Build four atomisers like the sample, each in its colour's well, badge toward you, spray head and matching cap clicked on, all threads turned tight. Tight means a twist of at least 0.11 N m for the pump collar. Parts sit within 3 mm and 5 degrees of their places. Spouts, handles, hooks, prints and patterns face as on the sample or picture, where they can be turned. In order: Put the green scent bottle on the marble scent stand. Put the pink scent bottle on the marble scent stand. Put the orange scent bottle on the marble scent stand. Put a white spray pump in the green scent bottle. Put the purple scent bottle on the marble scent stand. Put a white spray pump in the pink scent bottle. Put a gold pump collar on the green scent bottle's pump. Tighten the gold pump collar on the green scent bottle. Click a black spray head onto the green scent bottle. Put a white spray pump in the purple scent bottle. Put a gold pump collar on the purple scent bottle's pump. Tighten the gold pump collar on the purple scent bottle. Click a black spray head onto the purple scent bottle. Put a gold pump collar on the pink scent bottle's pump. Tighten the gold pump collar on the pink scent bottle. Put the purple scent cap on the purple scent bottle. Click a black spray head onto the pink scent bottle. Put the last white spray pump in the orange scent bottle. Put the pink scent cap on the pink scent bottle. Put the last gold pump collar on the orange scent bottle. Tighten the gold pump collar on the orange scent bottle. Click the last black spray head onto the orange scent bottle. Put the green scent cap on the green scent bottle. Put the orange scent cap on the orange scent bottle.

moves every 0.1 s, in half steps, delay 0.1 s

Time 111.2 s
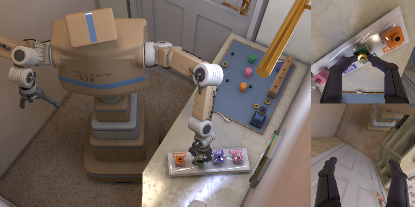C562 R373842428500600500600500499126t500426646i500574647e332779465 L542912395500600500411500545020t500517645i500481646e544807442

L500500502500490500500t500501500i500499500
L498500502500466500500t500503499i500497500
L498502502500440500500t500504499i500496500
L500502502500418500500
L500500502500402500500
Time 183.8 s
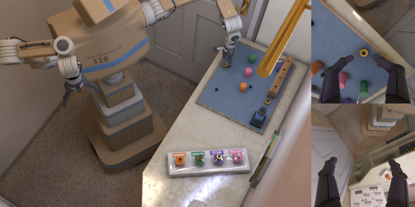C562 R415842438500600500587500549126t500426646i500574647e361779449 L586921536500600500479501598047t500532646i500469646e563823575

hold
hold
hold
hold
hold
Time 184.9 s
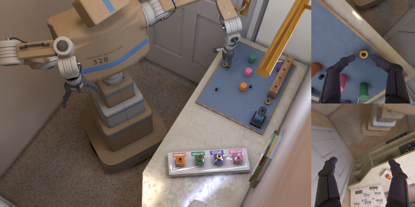C562 R415842438500600500587500548126t500426646i500574647e361779449 L586924536500600500479500598038t500527646i500473646e563825575

L498522502t500495500
Lt500495500i500505500
L496504500t500495500i500505500
Lt500495500
L498498500t500500501i500501500
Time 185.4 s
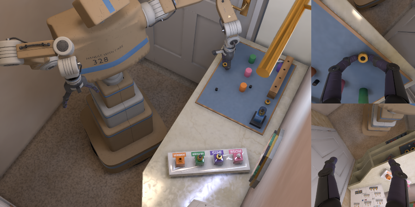C562 R415842438500600500587500548126t500426646i500574647e361779449 L586929536500600500479500598024t500520646i500479646e564827574

L498482500t500497499i500505499
L500464498500498500500t500494497i500510496
L503456490500490500500t500491496i500514495
L509454479500476500500
L519448460500454500500t500491497
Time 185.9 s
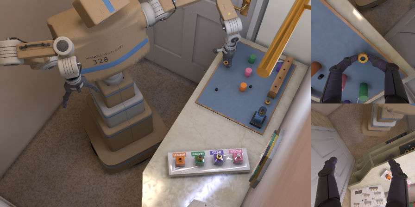C562 R415842438500600500587500548126t500426646i500574647e361779449 L587923535500600499476501597021t500519646i500481646e563824575

L528442440500434500500
L531446428500424500500
L533448423500420500500
L536450423500420500500
L535452427500426500500
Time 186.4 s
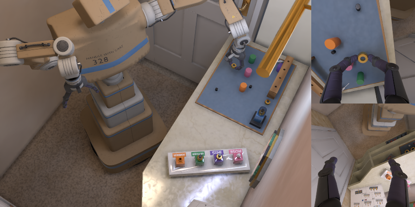C562 R415843438500600500587500548126t500426646i500574647e361779449 L595908519500600500427500568021t500518646i500481646e563816558

L526462442498446500500
L517474459498468498500
L509486479498486498500
hold
hold
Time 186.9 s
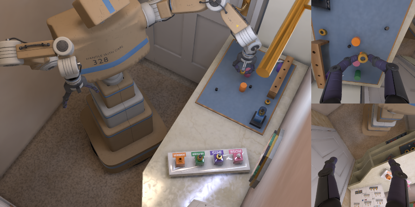C562 R415842438500600500587500548126t500426646i500574647e361779449 L601899505500600500405500531021t500518646i500481646e561814542

L498502502500500500500
hold
hold
hold
B503501493
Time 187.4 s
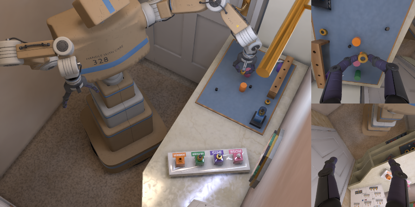C562 R415842438500600500587500548126t500426646i500574647e361779449 L601899505500600500405500531021t500518646i500481646e561814541

B508504480
B513506465
B518508452
B522510441
B526511432
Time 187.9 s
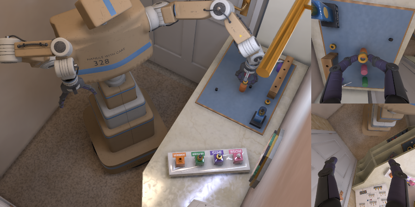C562 R411842436500600500592500540126t500426646i500574647e358779452 L603900486500600500408500540021t500518646i500481646e566814525

B528511427
B528511426
B527511428
B527511430
B523510439
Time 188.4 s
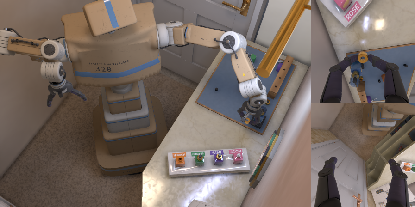C562 R399842434500600500599500515126t500426646i500574647e353779463 L598899432500600500422500562021t500518646i500481646e573814480

B519508450
B514506462
B509504476
hold
hold
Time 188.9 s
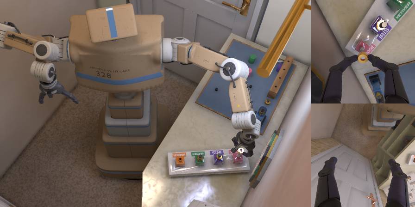C562 R392842434500600500600500498126t500426646i500574647e351779471 L587899398500600500433500575021t500518646i500481646e571814450

hold
hold
hold
L498510500
L498520502
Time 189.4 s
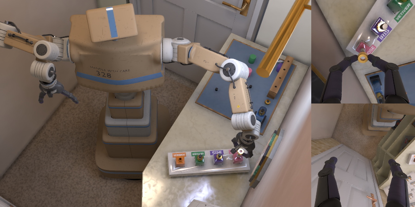C562 R392842434500600500600500498126t500426646i500574647e351779471 L587899398500600500434500575021t500518646i500481646e571814450

L498524502
L500524502
L500526502
L498526502
L498524504
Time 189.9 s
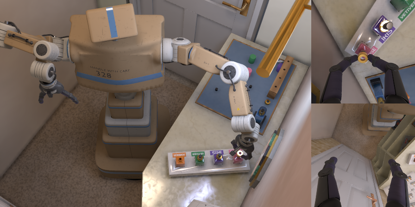C562 R392842434500600500600500498126t500426646i500574647e351779471 L587905398500600500434500575021t500518646i500481646e571817449

L498520502
L498516502
L498512502
L498508502
L498506502500506500500
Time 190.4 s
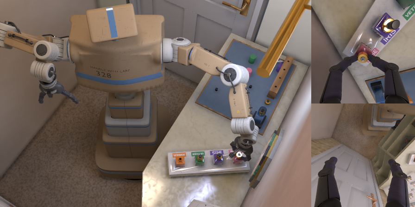C562 R392842434500600500600500498126t500426646i500574647e351779471 L587910398500600500434500575021t500518646i500481646e572820448

L498504502500534500500
L500504502500568500500
L500502502500596500500
L500502502500612500500
L500504502500622498500
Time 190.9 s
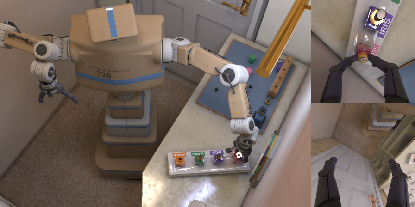C562 R392842434500600500600500498126t500426646i500574647e351779471 L587911398500600500471500596021t500518646i500481646e571818448

L500504502500620500500
L500502502500622500500
L500502502500620500500
L500504502500622500500
L498504502500622500500
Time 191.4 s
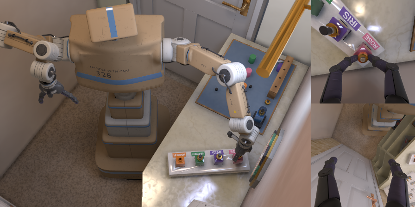C562 R392842434500600500600500498126t500426646i500574647e351779471 L587911398500600500572500569021t500518646i500481646e567814446

L498502502500622500500
L498502502500620500500e492494497
L498504502500620500500
L500504502500622500500e500502498
L498502502500620500500e502504498
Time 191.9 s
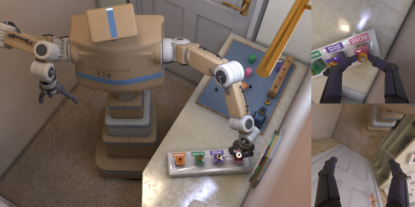C562 R392842434500600500600500498126t500426646i500574647e351779471 L587911398500600500594500466021t500518646i500481646e564811445

L498502502500616500500
L498502502500604500500e496500496
L498502502500582500500
L498502502500548500500
L498502502500518500500
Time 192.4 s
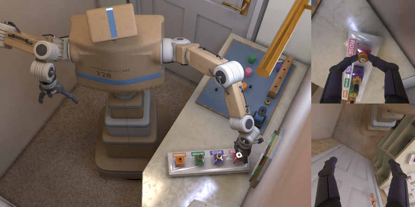C562 R392842434500600500600500498126t500426646i500574647e351779471 L587911398500600500525500403021t500518646i500481646e564811445

hold
hold
L500502502500496500500t500494498i500509497
L500502502500488500500t500498499i500503499
L498502502500460500500t500501500i500499500
